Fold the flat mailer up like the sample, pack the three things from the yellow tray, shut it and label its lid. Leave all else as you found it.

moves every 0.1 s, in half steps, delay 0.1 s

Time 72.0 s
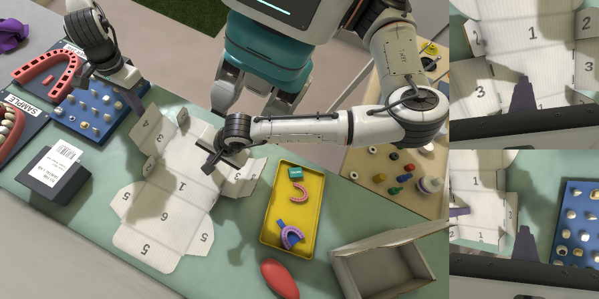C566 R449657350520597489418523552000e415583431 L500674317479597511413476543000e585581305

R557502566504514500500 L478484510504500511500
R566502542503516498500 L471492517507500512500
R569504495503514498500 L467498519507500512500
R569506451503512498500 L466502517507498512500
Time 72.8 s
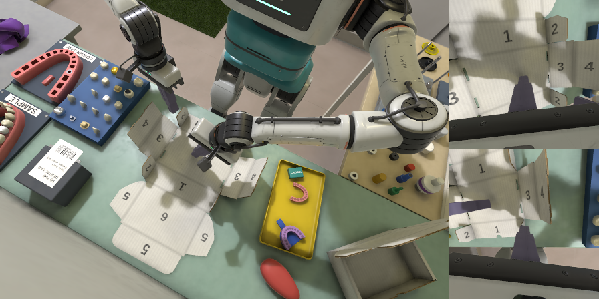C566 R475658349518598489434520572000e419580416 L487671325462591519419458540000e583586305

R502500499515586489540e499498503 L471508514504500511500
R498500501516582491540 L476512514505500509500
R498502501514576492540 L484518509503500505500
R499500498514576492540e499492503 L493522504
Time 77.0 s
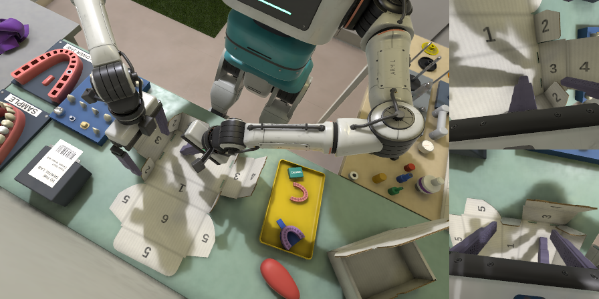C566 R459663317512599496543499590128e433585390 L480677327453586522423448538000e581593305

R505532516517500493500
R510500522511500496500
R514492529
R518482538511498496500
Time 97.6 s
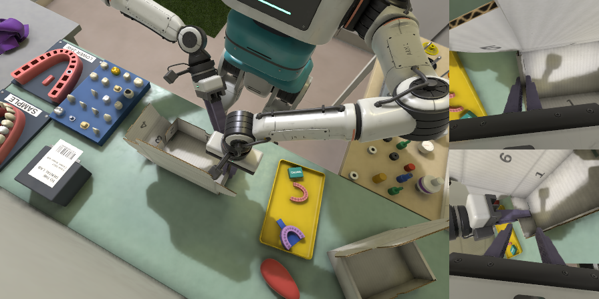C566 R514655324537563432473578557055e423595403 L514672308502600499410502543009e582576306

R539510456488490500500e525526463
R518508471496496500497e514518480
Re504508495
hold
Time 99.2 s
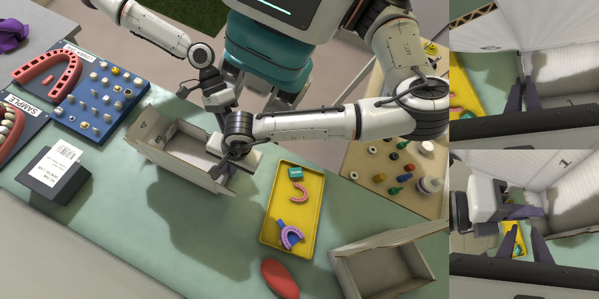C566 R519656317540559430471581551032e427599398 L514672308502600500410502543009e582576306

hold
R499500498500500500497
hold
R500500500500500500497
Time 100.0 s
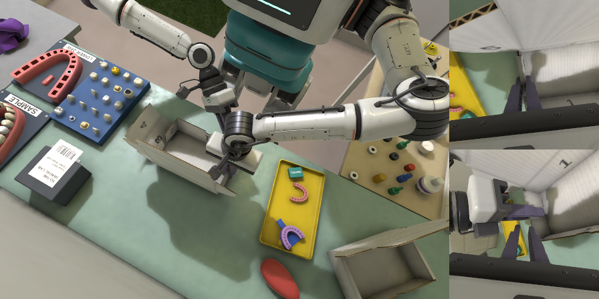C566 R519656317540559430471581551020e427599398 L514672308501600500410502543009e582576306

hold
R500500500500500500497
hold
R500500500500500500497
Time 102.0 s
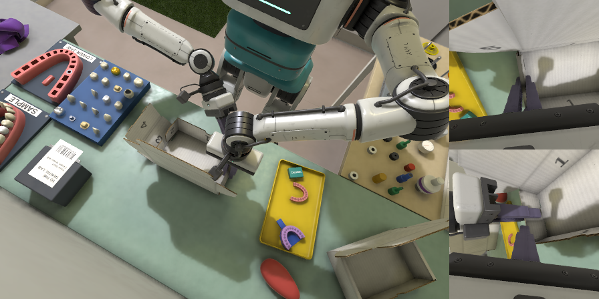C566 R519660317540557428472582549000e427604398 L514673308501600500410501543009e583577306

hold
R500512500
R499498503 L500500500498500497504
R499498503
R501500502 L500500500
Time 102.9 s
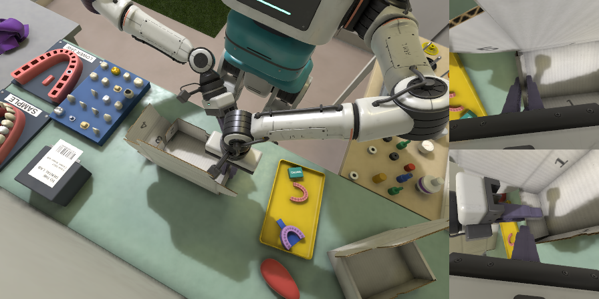C566 R519659317539559429472581551000e427602398 L514673308503600499410503543013e582576307

L500500500500500500497
hold
hold
R500500500 L500500500499500498504
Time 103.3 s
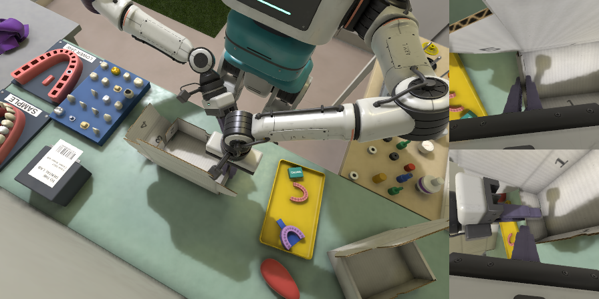C566 R519659317539559429472581551000e427602398 L514673308502600499410502543010e582576306

hold
R500506500
R499512498
R499516498
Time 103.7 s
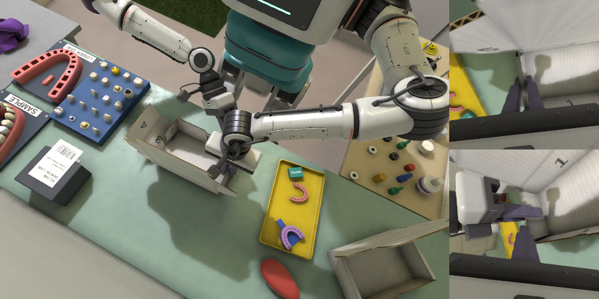C566 R519659317539558429472581551000e427602398 L514673308503600499410503543014e582576307

R499516498 L500500500500500500497
R499516498 L500502500500500500504
hold
hold
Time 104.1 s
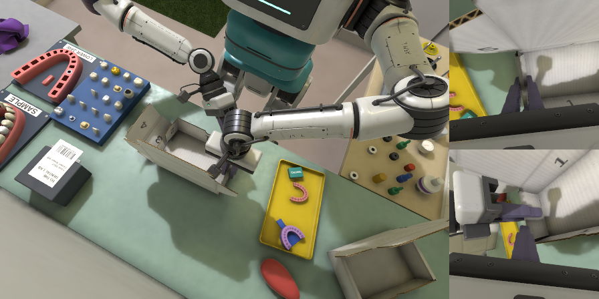C566 R519660317540558429472582550000e427603398 L514672308503600498410503543012e582576306

L498502501502500499504
hold
L498502501501500497504
hold
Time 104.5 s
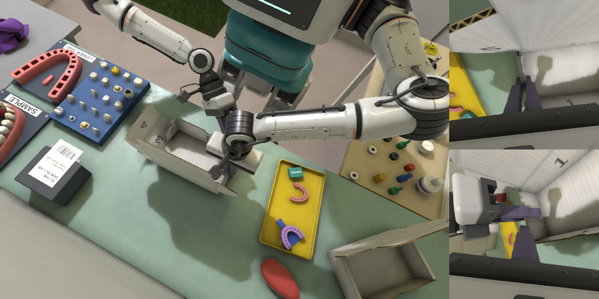C566 R519660317540558429472582550000e427603398 L514672308501600499410502543009e583576306

hold
L500502500501502497510
L500502500501502497505
hold
L499500498
R499516498 L499500498499500498500
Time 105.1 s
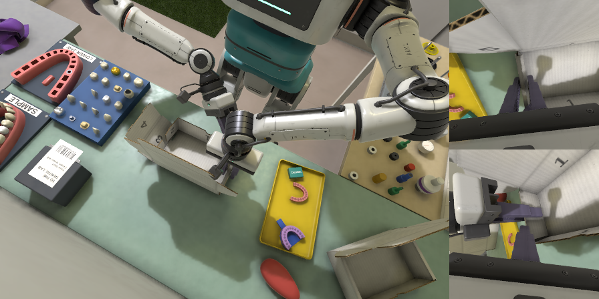C566 R519660317540558429472582550000e427603398 L514673308502600499410502544014e582577306

hold
R499520498
R501526497
R501530497
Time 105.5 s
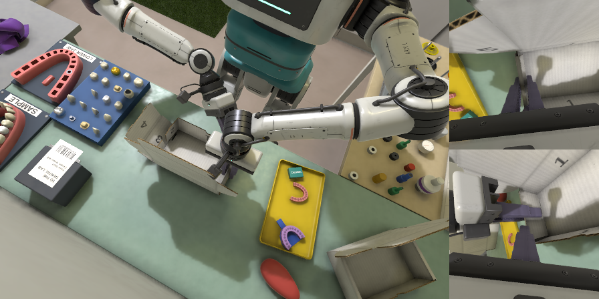C566 R519660317540557428472582550000e427604398 L514673308503600499410503543014e582576306

hold
hold
L496492498500500500509
L494484494500502500500
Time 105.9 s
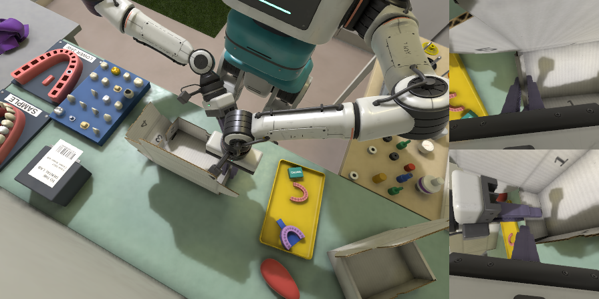C566 R519660317540557428472582549000e427605398 L514672308503600499410503543014e582576306

hold
hold
hold
hold
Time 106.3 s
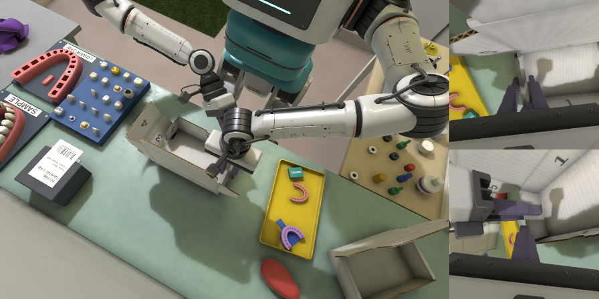C566 R520660316540556428472583549000e427605398 L514670308503600498410503544023e582576307

hold
hold
hold
R494520501 L501456497e507472505
R492514502 L497420499e506454510
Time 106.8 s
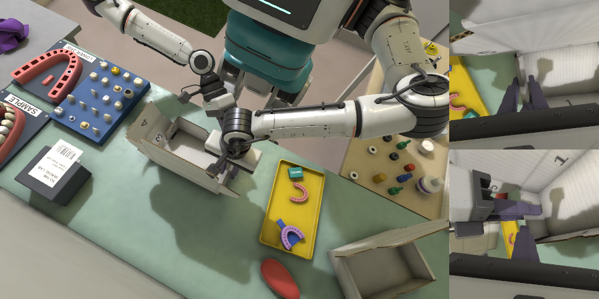C566 R520660316540556428472583549000e427604398 L514670308503600499410503544023e582573307

R494512501 L482444506498500492500
L469494511494500485500
L475520508496500489500
R495510503 L492526502
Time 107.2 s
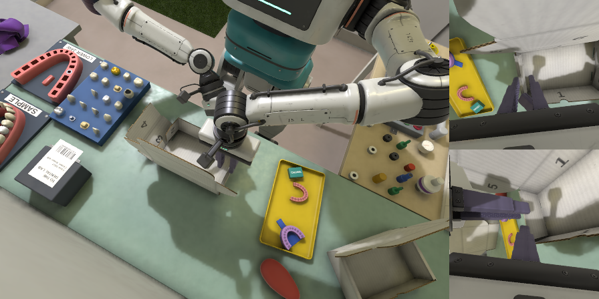C566 R519660317540557429472582550000e427603398 L509661309509600496411510544023e574570310

R482494520510506501500 L502518499
R463476540516512500500e477452525 L502512499500500500500
R438468545521516500500e472436539
R421476539525522499500e471430549 Le502502499
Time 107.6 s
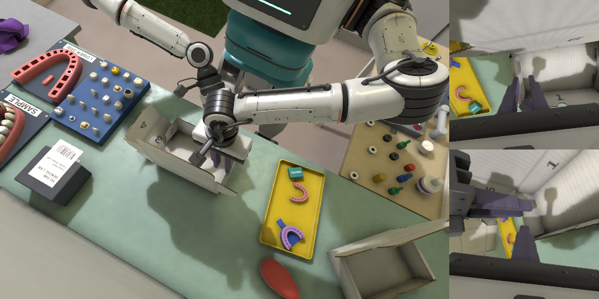C566 R514656323536563431475578558000e423595404 L509662310510599495411511544023e573571310

R416482535529524497500
R419486531531524498540
R426490524531524498540
R434496518529524497540
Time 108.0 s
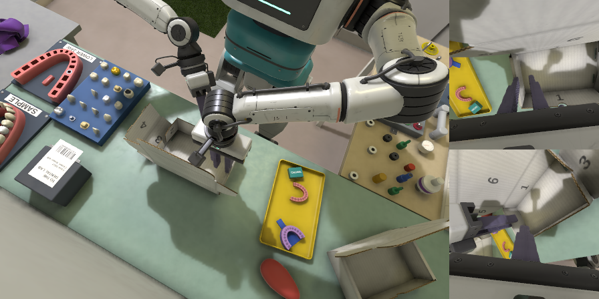C566 R496653330526576440488564576000e419583414 L509662310510599495411511544023e573570310

R443500513529524497540
R448502507530524499540
R453506502530524499540e509474488
R455508498530524499540
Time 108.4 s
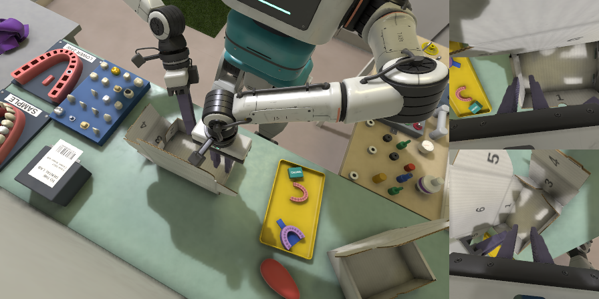C566 R484653333518587454505546589050e419578415 L509662310510599495411511544023e573570310

R459510496529524497540
R459510494529524497525
R461512493530524499500
R462514494528524500500
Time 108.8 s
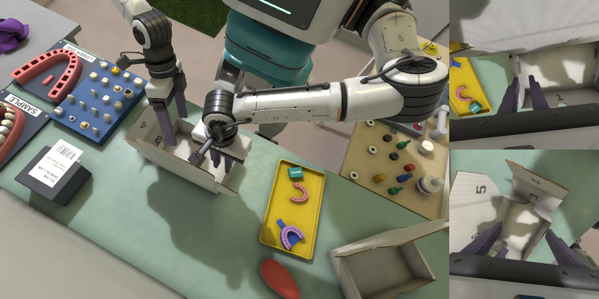C566 R475655332513595471522525594104e422576410 L509662310510599495411511544023e573570310

R464516493527524498500
R465522495527524498500
R475534496522520499500
R487546498518516499460
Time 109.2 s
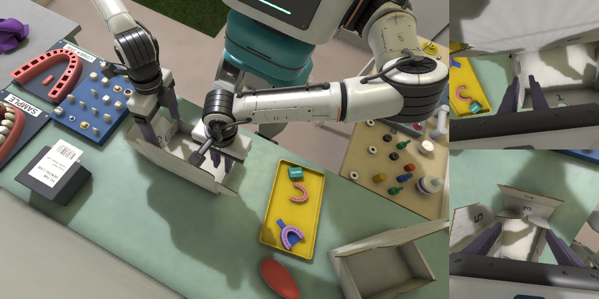C566 R467659332511599489539506592104e425578403 L509662310510599495411511544023e573570310

R496534498510508501460
R501518497503502501460
R502520496
R502524496 L502514499
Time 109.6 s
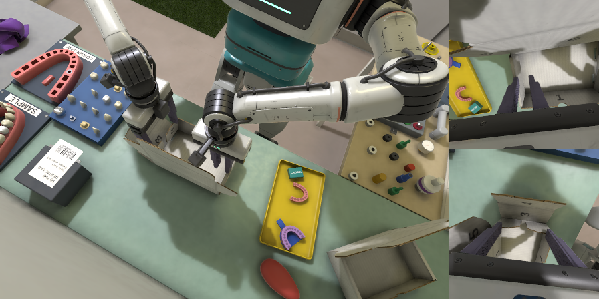C566 R467663331511599495544500590096e426579400 L509662310510599495411511544023e573570310

R502522496500500500472 L502526499
L503536498
L503538498
R500518500 L503538498
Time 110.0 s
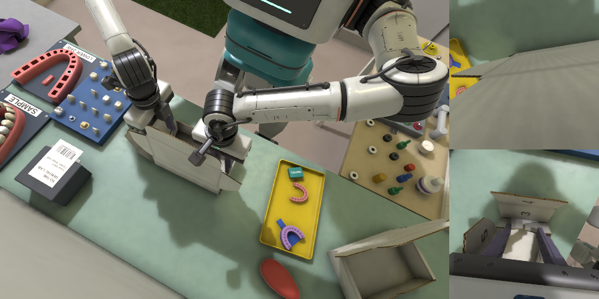C566 R467663331511599494544500590060e426580399 L509662310510599495411512544023e573571310

hold
hold
L503518498502498503500
L502504499502500503500
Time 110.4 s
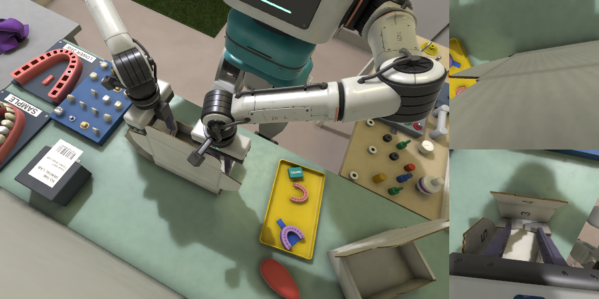C566 R467663331512599494544500590060e426580400 L509663310511599495411512543023e572571310

L502500499503514505500
L503502501503530505500
L503504501502538503500
L504506500501540502500
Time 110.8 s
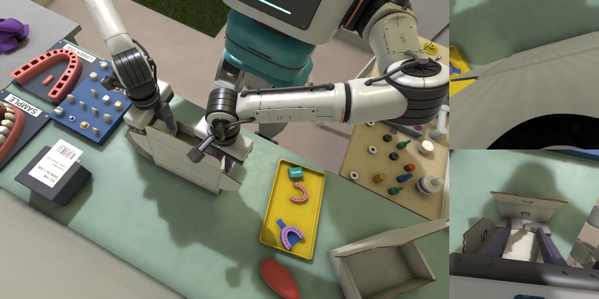C566 R467663331512599495544500590060e426580400 L509662310507600495420509559023e575571309

L503506498501540502500e510502497
L502508496501540502500
L504508495501540502500
L505508497502540499500
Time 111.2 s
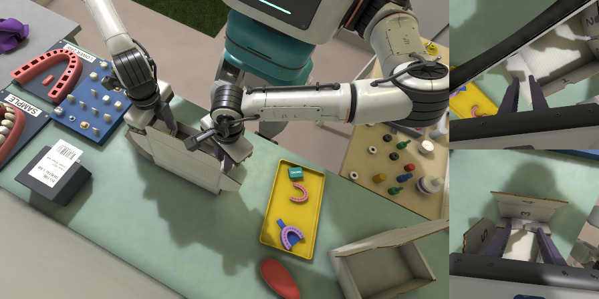C566 R467663331512599494544500590059e426580400 L510662311505600494440508579023e578572309

L504508495502540499500
L504508495501540502500e512500497
L504508495501540502500
L504508495501540502500
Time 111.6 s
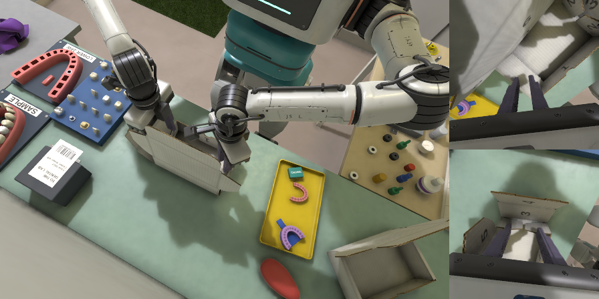C566 R467663331512599494545500590059e426580400 L510662311503600493465507594023e580572308

L505508497502540499500
L505508497502540499500
L506508499503540501500
L506508499503536501540
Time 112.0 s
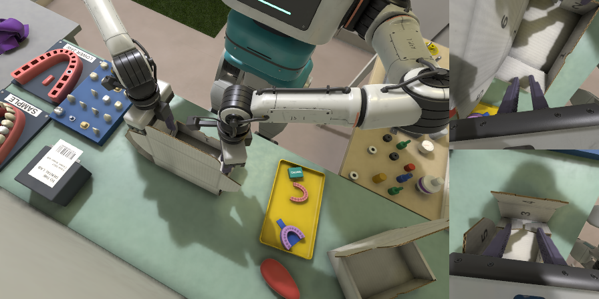C566 R467663331512599494544500590059e426580400 L511661311500600494494506600023e583573307

L505508497502522499540
L503508498502508499540
L502508499502502499540
L500508496500500500524
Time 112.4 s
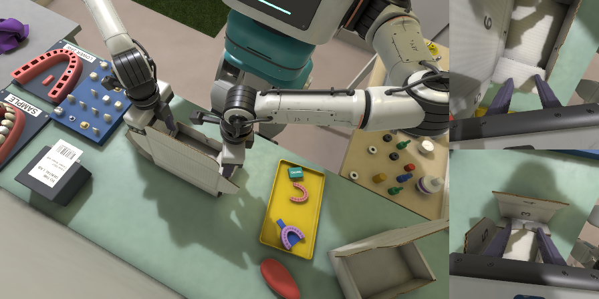C566 R467663331512599494545500589058e426580400 L512662311500600494504506600069e583574307

hold
L499506498498502501500
L498510497487506501500e491486505
L496516493473510502500
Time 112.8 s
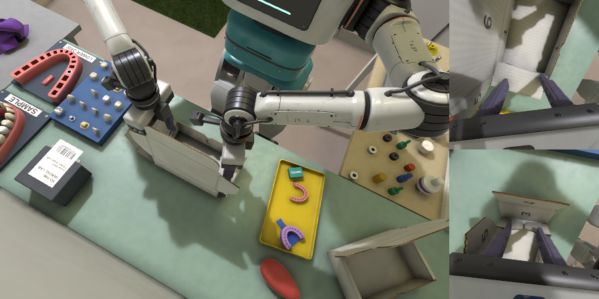C566 R467664331512599494545500590058e426580400 L512662311500600491506509599075e583573307

L494522490466514501500
L494528485464514505500
L494536478464516505500
L496544472465518507500
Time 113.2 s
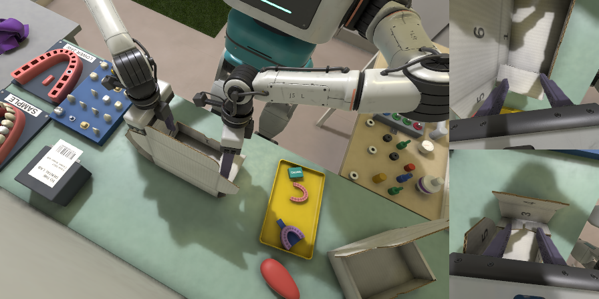C566 R467663331511599493545501589058e426580400 L510660311495595470516531594074e579567310

L500548472471518505500
R498506492502500499500 L498506492502500499500
hold
hold
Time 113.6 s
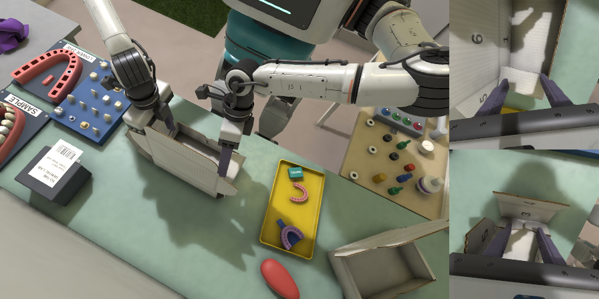C566 R467663329512599494545500589059e426580400 L509660310495595469519531593074e579567310

R499506503
hold
hold
R501508502 L502508499498498501500
